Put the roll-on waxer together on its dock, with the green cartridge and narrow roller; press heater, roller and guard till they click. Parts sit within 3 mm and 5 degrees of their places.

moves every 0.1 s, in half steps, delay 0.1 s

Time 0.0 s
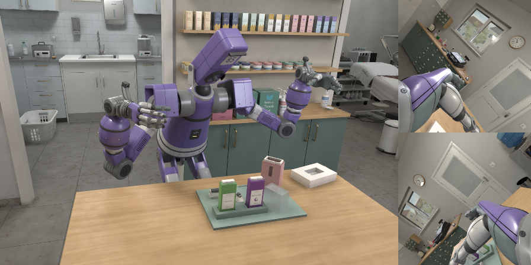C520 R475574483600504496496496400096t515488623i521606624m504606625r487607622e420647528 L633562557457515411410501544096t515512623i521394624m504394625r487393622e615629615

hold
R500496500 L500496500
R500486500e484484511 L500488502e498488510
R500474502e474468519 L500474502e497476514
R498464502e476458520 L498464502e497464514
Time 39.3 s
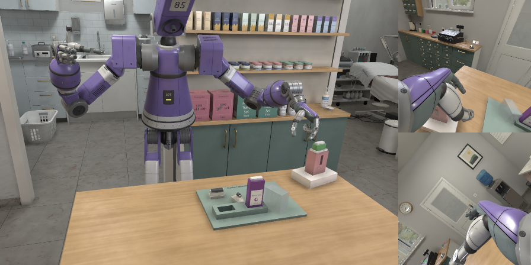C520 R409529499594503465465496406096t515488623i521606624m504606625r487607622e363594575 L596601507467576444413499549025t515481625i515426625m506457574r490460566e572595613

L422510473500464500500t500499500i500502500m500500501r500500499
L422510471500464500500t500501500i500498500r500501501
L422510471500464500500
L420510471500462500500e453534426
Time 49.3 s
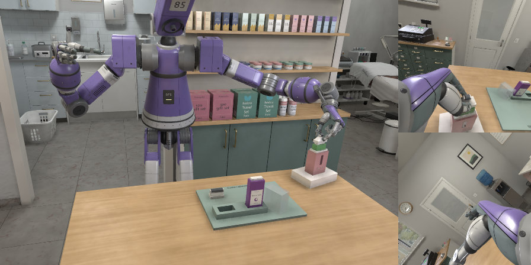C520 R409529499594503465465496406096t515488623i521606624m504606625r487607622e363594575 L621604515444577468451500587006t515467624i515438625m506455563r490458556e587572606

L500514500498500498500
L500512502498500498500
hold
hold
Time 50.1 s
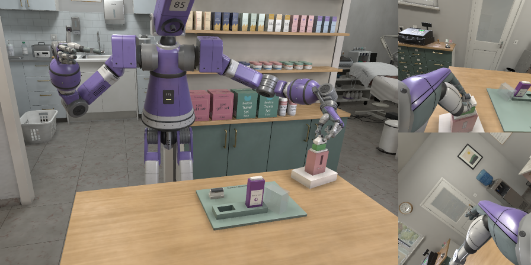C520 R409529499594503465465496406096t515488623i521606624m504606625r487607622e363594575 L621605515445576465451504587004t517465623i515437625m506455563r490457556e586574606

L493532503498500498500t502468485
L493534503498500498500
L493538503
L493542503502502500500
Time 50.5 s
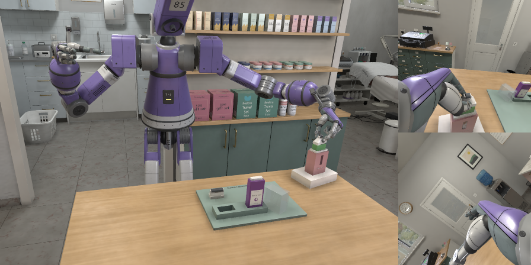C520 R409529499594503465465497406096t515488623i521606624m504606625r487607622e363595575 L621606516447576463450508586004t518465623i515437625m506455563r490457556e585576608

L493540503502502500500
L494542501
L492542500
hold
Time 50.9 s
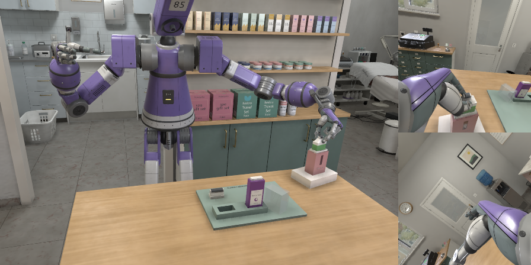C520 R409529499594503465465497406096t515488623i521606624m504606625r487607622e363595575 L621606516447576461451510587004t518465623i515437625m506455563r490457556e585577607

L496532501510500502500
L498520500513500505500
L498510498513500507500e509480496
L501502496511500506500
L502494498507500503500
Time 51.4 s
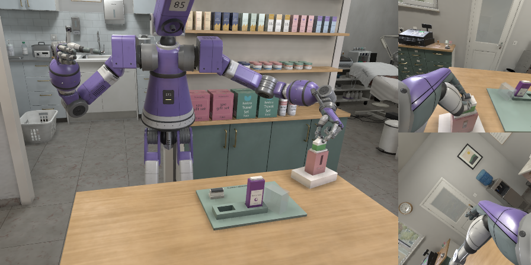C520 R409529499594503465465497406096t515488623i521606624m504606625r487607622e363594575 L621605515445576466451503587004t517465623i515437625m506455563r490457556e587573606

L500488498506500501500t504468484m500500499
L500488500
hold
L500504502500500500500
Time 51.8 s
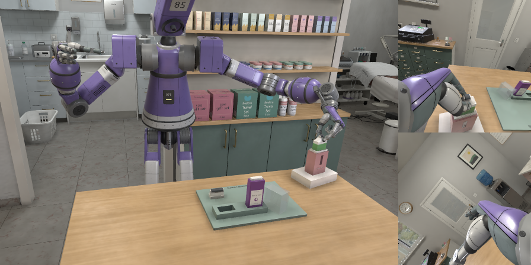C520 R409529499594503465465496406096t515488623i521606624m504606625r487607622e363594575 L621604515444577468451500587004t516466623i515438625m507455562r490457556e587572606

L500512502
L500512500
L500506500500500500500
hold
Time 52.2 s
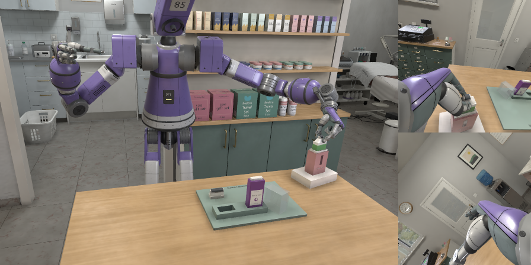C520 R409529499594503465465496406096t515488623i521606624m504606625r487607622e363594575 L622605515444577468451500587004t516466624i515438625m507455562r490457556e587572606

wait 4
L500504500
Lt506467484
hold
hold
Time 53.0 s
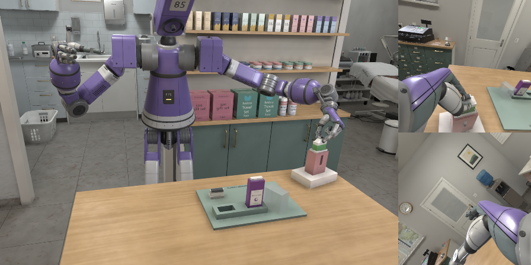C520 R409529499594503465465496406096t515488623i521606624m504606625r487607622e363594575 L622605515444577468451501587004t517466624i515438625m507455562r490457556e587573606

Lt502482494i503517494
Lt499500500i500500501
Lt500501500i500499500
Lt500501500i500499500
Lt500501499i500498499
